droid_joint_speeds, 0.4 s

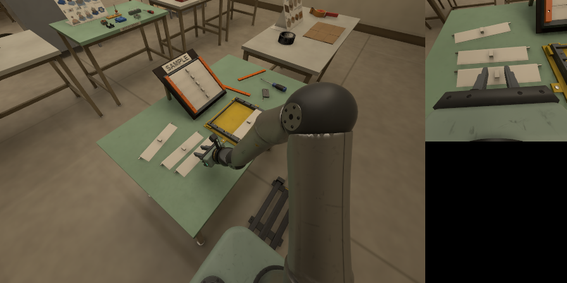R joints -42 41 13 125 136 39 5, 272 510 64, -3 83 -56, 100 3 0, 36. Torso joints 529. Base. Camera -11 197 711, 45 38 -81, 64 -77 0

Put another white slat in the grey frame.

[-0.08, 0.21, -0.04, -0.12, 0.10, 0.07, -0.12, 0.67, 0.000, 0.000, 0.000, 0.000]
